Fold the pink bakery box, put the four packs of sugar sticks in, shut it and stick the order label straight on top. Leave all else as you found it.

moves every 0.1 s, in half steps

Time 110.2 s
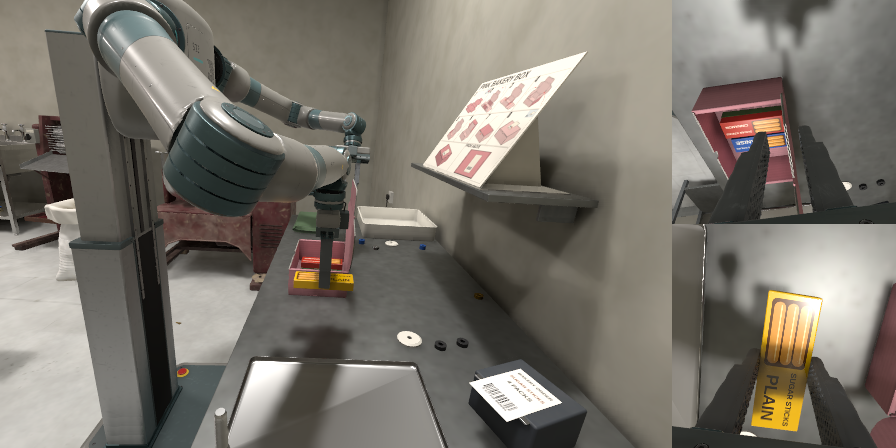C516 R497584420500600500499500600047e470510340 L515556532498591458600502500030e451487616

R474504629e557548608
R478504631
R486504632
R492506632
R498508632
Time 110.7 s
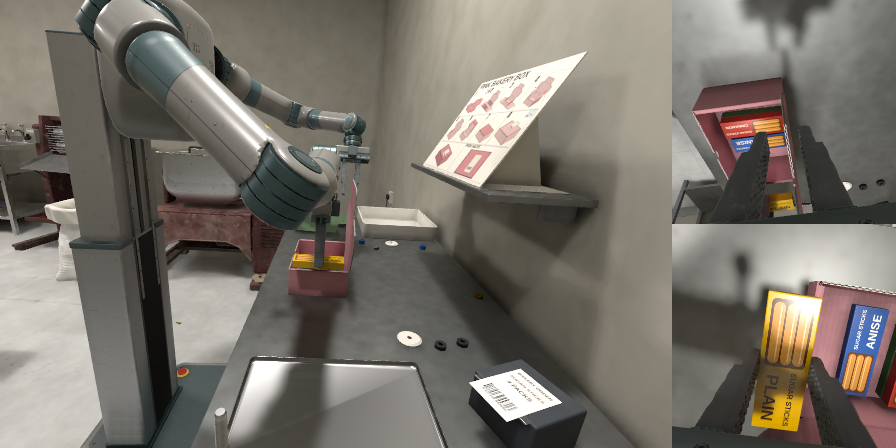C516 R493586450500600500500500600047e482521366 L515556532498591458600502500030e451487616

R502508628e534524629
R505506618e528514619
R505504600e521508601
R502502562
R499500526
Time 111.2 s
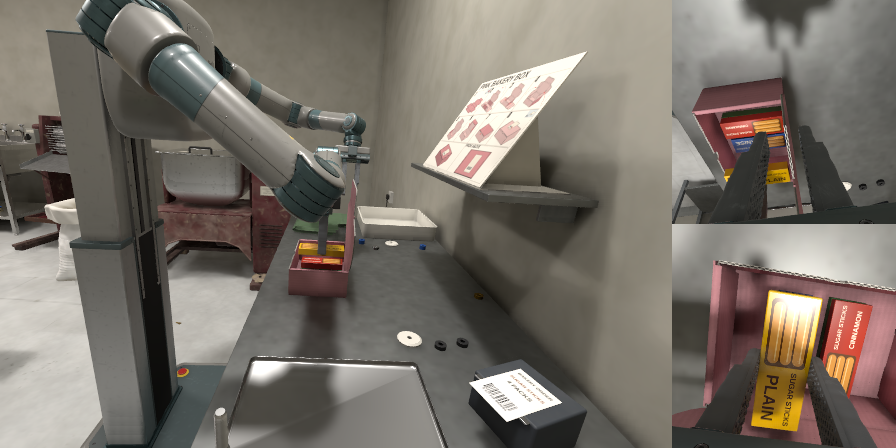C516 R494588475500600500500500600047e488525391 L515556533498591458600502500030e451487616

hold
hold
R496498498500502500500
hold
R498498500
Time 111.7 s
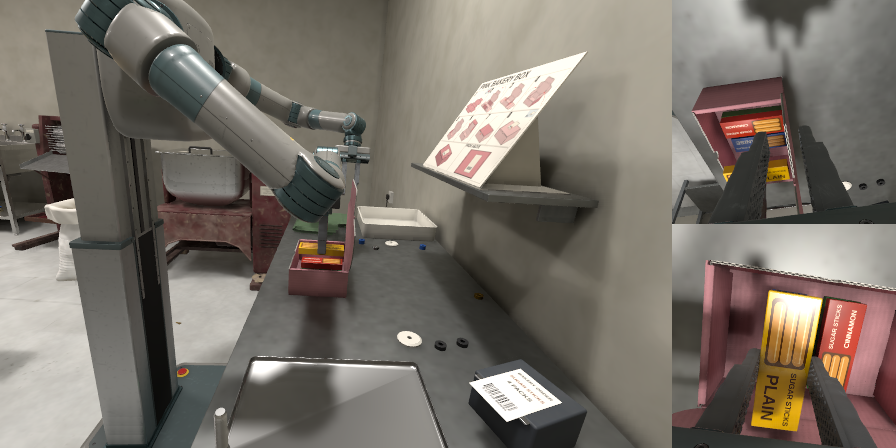C516 R494588476500600500500500600047e488525391 L515556532498591458600502500030e451487616

hold
hold
R498498494
R498498492
hold
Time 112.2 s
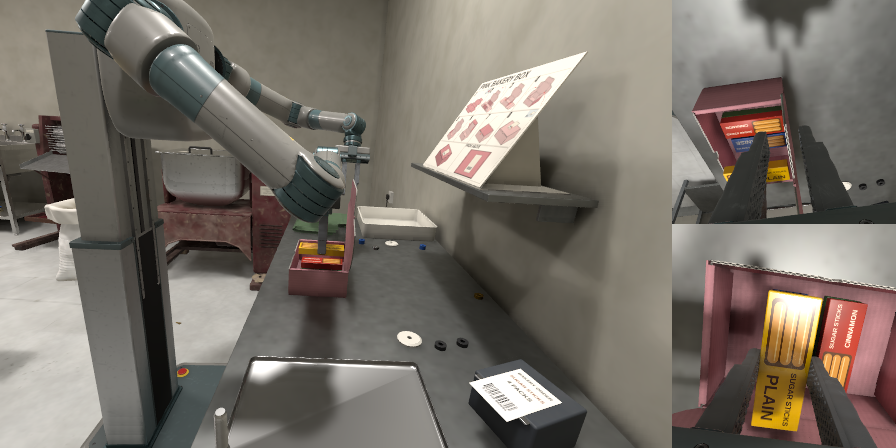C516 R494588476500600500501500600047e488525391 L515556532498591458600502500030e451487616

hold
hold
R500526500500498498500
R502554500498498498500
R500576500
